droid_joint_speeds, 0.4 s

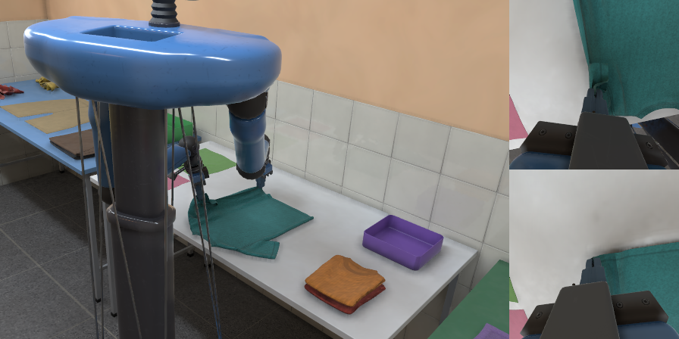R joints -12 31 59 -2 -72 40, 673 -91 52, 30 4 -95, -44 -88 -17, 2. L joints -24 -7 117 1 -96 -28, 408 65 87, 22 -11 -97, -79 -61 -11, 3. Torso joints 708. Base. Camera -1140 -636 953, 87 28 -40, 32 -94 5

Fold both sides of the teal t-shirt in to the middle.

[-0.01, 0.02, -0.05, 0.00, 0.04, 0.01, 1.00, 0.04, 0.00, -0.03, -0.02, 0.03, 0.01, 0.95, 0.000, 0.000, 0.000, 0.000]
